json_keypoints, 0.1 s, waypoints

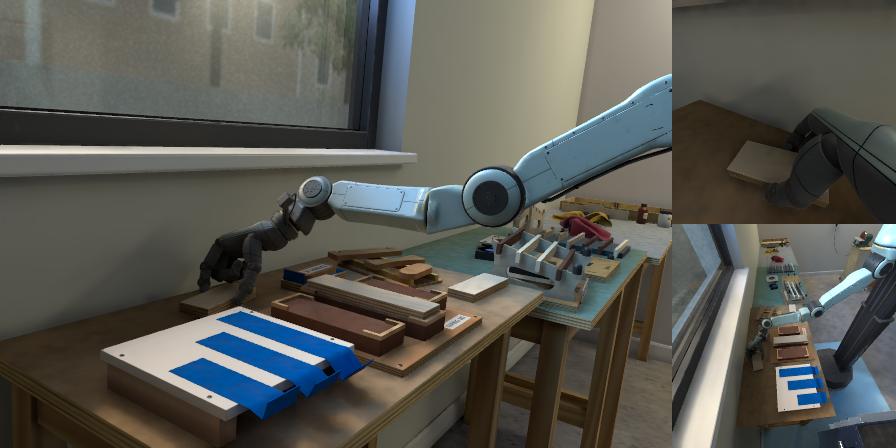R 856 200 -27, -5 54 -84, 100 10 0, 37, tips 19 16 149, 20 92 150, 8 52 79, -13 50 71. Base. Camera 162 986 304, 49 -85 -18, -86 -51 8
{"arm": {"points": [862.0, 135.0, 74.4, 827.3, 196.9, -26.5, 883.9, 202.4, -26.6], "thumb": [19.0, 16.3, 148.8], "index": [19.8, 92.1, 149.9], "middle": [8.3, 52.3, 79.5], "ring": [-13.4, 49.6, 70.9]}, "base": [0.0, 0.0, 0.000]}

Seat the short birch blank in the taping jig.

{"arm": {"points": [859.6, 132.7, 91.6, 833.1, 196.6, -8.7, 874.8, 200.2, -8.7], "thumb": [20.3, 33.0, 146.8], "index": [21.8, 74.7, 146.9], "middle": [8.3, 53.3, 76.5], "ring": [-13.4, 50.6, 67.9]}, "base": [-0.1, 0.0, -0.001]}
